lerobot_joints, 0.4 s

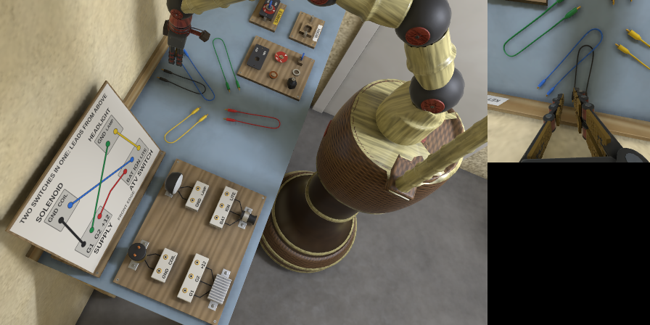R joints -3 39 40 52 -7 44 -6, 772 19 996, 9 -8 -99, -24 97 -10, 21. Torso joints 412. Base. Camera 368 780 2127, 3 -41 -91, -90 -40 15
{"j1.pos": -3.1, "j2.pos": 39.3, "j3.pos": 40.1, "j4.pos": 51.5, "j5.pos": -6.7, "j6.pos": 43.7, "j7.pos": -6.5, "grip.pos": 16, "t1.pos": 411.9, "forward.pos": 0.0, "left.pos": 0.0, "turn_left.pos": 0.0}

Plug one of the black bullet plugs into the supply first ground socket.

{"j1.pos": -1.9, "j2.pos": 52.7, "j3.pos": 33.3, "j4.pos": 41.9, "j5.pos": -0.2, "j6.pos": 52.0, "j7.pos": -3.0, "grip.pos": 16, "t1.pos": 412.0, "forward.pos": 0.1, "left.pos": 0.0, "turn_left.pos": 0.0}
